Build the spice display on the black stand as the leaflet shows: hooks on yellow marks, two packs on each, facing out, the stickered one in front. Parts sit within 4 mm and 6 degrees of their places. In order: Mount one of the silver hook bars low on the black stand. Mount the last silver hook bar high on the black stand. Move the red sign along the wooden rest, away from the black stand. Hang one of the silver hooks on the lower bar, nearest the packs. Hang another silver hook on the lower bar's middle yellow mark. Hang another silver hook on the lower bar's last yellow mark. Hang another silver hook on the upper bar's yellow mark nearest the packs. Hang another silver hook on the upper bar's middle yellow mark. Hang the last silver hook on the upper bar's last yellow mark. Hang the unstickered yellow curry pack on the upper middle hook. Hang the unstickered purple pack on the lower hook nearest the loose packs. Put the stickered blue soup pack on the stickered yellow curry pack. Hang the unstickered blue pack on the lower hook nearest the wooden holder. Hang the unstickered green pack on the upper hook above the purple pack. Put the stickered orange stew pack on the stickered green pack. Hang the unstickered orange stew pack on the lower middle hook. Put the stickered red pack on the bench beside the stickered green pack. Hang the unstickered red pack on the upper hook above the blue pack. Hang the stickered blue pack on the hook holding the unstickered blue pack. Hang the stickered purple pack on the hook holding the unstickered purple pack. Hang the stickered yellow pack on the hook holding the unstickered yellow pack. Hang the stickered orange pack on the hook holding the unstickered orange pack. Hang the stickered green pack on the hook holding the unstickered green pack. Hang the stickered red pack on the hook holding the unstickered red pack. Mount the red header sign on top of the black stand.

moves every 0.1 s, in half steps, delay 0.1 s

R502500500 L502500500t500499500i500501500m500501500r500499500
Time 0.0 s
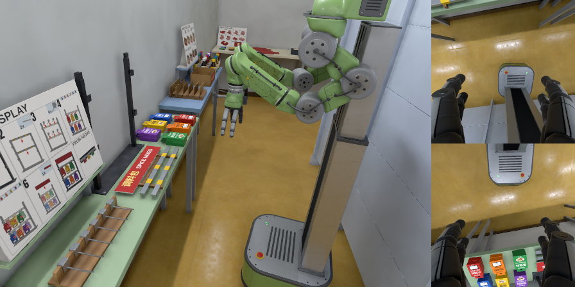C528 R532617575500600500470500405126t518426647i518574647m482574647r482426647e604582580 L521617512500600500530500595126t518574647i518426647m482426647r482574647e587582484

R503506512502500500500t500506500i500494500m500494500r500506500 L503510514494502503500t500494500i500506500m500506500r500494500
R503514528506500499500t500512500i500489500m500489500r500511500 L507528533487504507500t500488500i500512500m500512500r500488500
R505524548510500497500t500511500i500489500m500489500r500511500 L509544553482506516500t500489500i500512500m500512500r500488500
R506532564514500497500t500509499i500489499m500489499r500510499e500510502 L507552568478506522500t500491500i500511500m500511500r500489500e488542503
R509536571514498495500t500506500i500489500m500489500r500511500e506502501 L505556574479508528500t500494500i500511500m500511500r500489500e486534505
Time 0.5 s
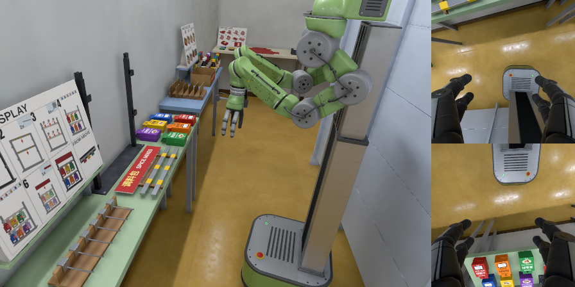C528 R533622584502600506470507405106t518439647i518561647m482561647r482439647e605584580 L522626522490599487533516593105t518561647i518440647m482440647r482560647e585589485

R512538577516498494500t500505500i500489500m500489500r500511500 L508556576483508532500t500495500i500511500m500511500r500489500
R516538581516498494500t500505500i500495500m500495500r500510500 L507552572488508535500t500495500i500511500m500511500r500489500
R520536580515496492500t500507500i500496500m500496500r500504500 L503548568492508539500t500493500i500511500m500511500r500489500
R522534580513494491500t500508500i500496500m500496500r500503500e502514504 L501546566498510540500t500492500i500511500m500511500r500489500e498524504
R524532582513494491500t500500501i500493500m500493500r500506500 L500542564502510540500t500491500i500512500m500512500r500488500
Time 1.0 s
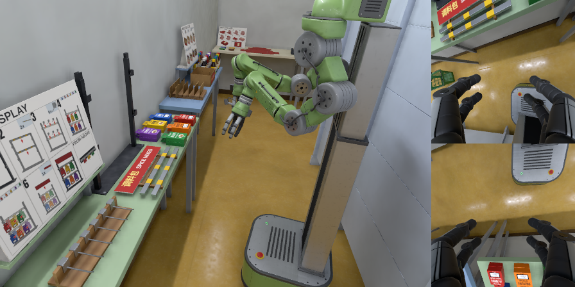C528 R538633608509598519475521406083t518450647i518549647m482549647r482451647e605589582 L521640543454586478530538587075t518549647i518458647m482458647r482542647e582598488

R529528584511494491500t500510500i500477498m500477498r500523498 L500536558506512538500t500491500i500512500m500512500r500488500
R532528581509492489500t500501500i500499500m500499500r500501500 L496534555508512537500t500491500i500512500m500512500r500488500
R534524581507492489500t500508499i500493500m500493500r500506500 L491530553512514537500t500492500i500512500m500512500r500488500
R537524583505492489500t500498499i500511500m500511500r500489500 L489530551514514537500t500490500i500512500m500512500r500488500
R539520583501492492500i500507500m500507500 L487526546514516537500t500488500i500506500m500506500r500494500
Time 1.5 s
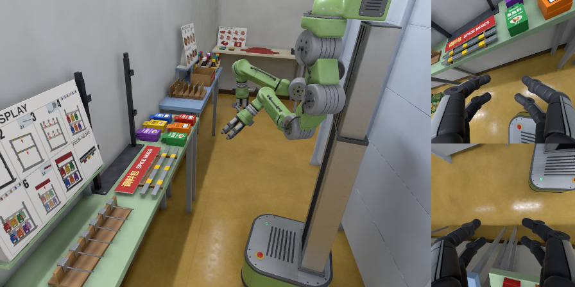C528 R546640628517595525482527405069t518455647i518540647m482540647r482460647e605595584 L519648556429569488526541587047t518537647i518474647m482474647r482526647e582605489

R542518580497492494500t500497500 L482524542516518535500t500488500i500504500m500504500r500496500
R548516580492492501500r500496500 L478524538517520532500t500494499i500502499m500502499r500498499
R552512577489496507500 L475526535517522532500t500493498i500514496m500514496r500486496
R553510571487500513500 L471524529515524531500t500497500i500501500m500501500r500499500
R555506565486502520500 L466526524515528527500t500496499i500505499m500505499r500495499
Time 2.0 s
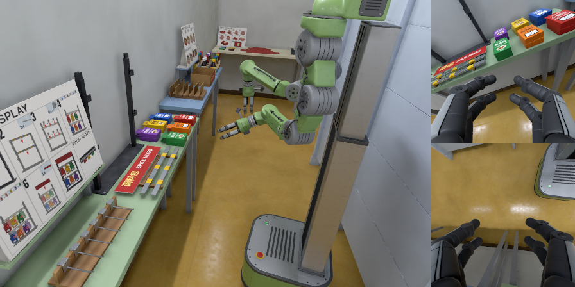C528 R559644651511598515486517402079t518452647i518547647m482547647r482453647e605598588 L511654569411543513531537588024t518523646i518483645m482483645r482517645e583610487

R554502553486506524500 L464530518514530523500t500489497i500511496m500511496r500489496
R553500543489510527500 L465534514514534521500t500498501i500496501m500496501r500504501
R545498532493512527500 L469536509513536513500
R541494524494514525500 L474540505511540507500t500505502
R534492515496514521500 L484542502510540501500
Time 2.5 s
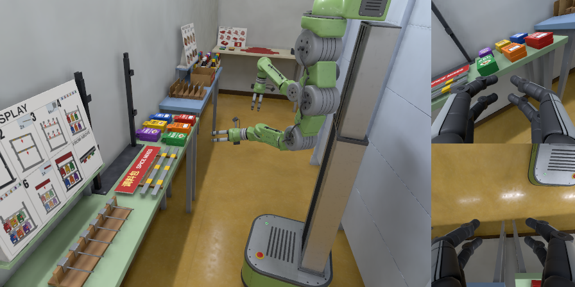C528 R570645660491599506475503403079t518452647i518547647m482547647r482453647e609599589 L504662574414529542550533580025t518521647i518480646m482480646r482520646e585613482

R525494510497510514500 L494542503507540493500
R515496505499506508500 L500530502505530493500
L500514498502514496500
hold
hold
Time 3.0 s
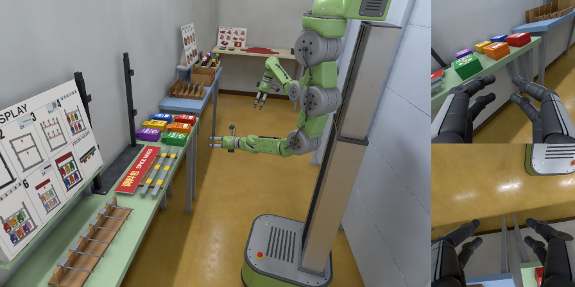C528 R573644662484599505470500405079t518452647i518547647m482547647r482453647e610599588 L504669575426530560567528569027t518522647i518479647m482479647r482521647e587614480

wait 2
L502498496
R504498498 L502498496
L502498496
R502498498
hold
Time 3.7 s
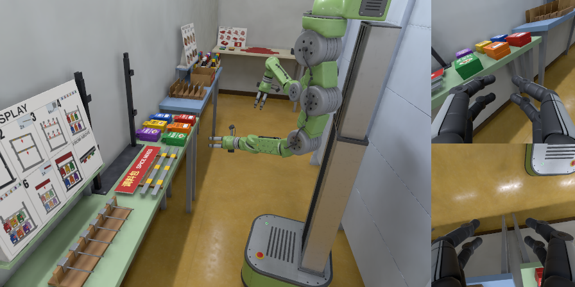C528 R573644662484599505470500405079t518452647i518547647m482547647r482453647e610599588 L504669575426530560567528569027t518522647i518479647m482479647r482521647e587614480

L500498498
L500498498500502500500
L498496498498508500500
L496494498494518503500
L494492499492528503500
L496488498492534503500
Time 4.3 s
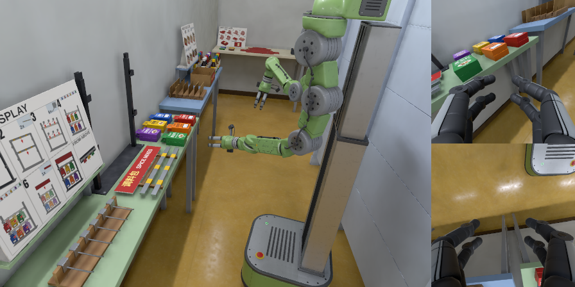C528 R573644662484599505470500405079t518452647i518547647m482547647r482453647e610599588 L503668575431531565572531562027t518522647i518479647m482479647r482521647e588614480

L500484496492536503500
L506478495490536503500
L511478493488538503500
L515480490488538501500
L517482488484536500500
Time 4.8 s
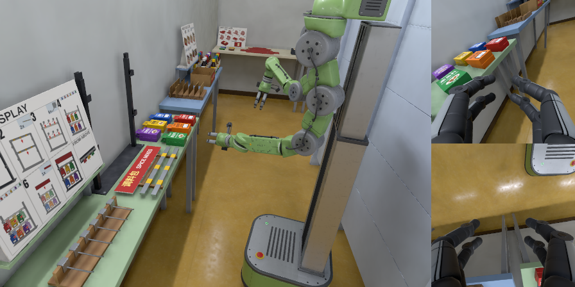C528 R573644662484599505470500405079t518452647i518547647m482547647r482453647e610599588 L505663574458538582588538528027t518522647i518479647m482479647r482521647e591613481

L517484488480532498500
L517484488475528494500
L515484488471522491500
L509482491465516490500
L506478497463510488500
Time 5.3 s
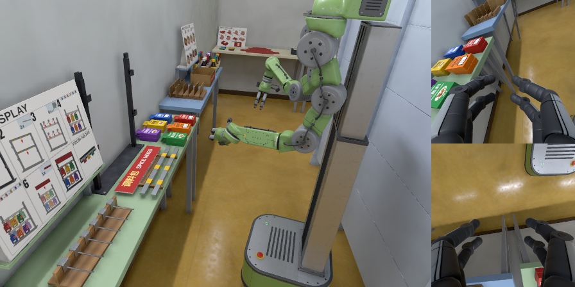C528 R573644662484599505470500405079t518452647i518547647m482547647r482453647e610599588 L509660571478556580593536500027t518522647i518479647m482479647r482521647e588611483

L505470510462502486500
L506464521464494486500
L514456535464490486500
L525454544464490486500
L537454547464492486500
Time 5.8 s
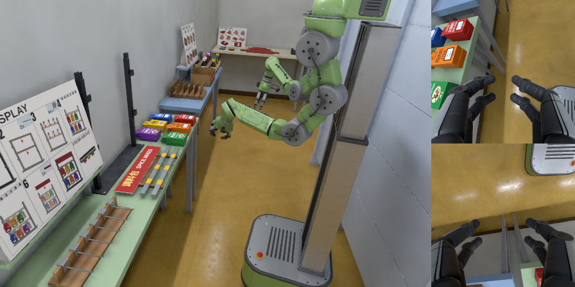C528 R573644662484599505470500405079t518452647i518547647m482547647r482453647e610599588 L512652576485581556597523493027t518522647i518479647m482479647r482521647e578606491

L546460542464494486500
L551466531465500488500
L552470519465506488500
L547474505465512490500
L540476496465514491500
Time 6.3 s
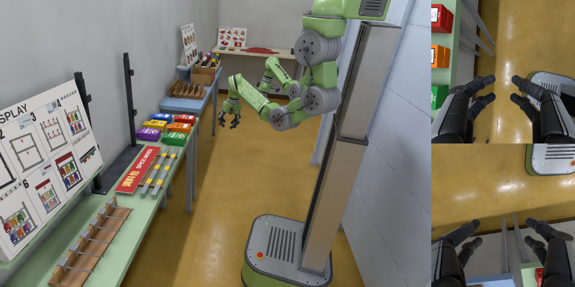C528 R573644662484599505470500405079t518452647i518547647m482547647r482453647e610599588 L524643583494596527599510489027t518522647i518479647m482479647r482521647e570597505

L531480489467516493500
L525482485471518495500
L517486486478516496500
L511490489484512498500
L505494493492508497500
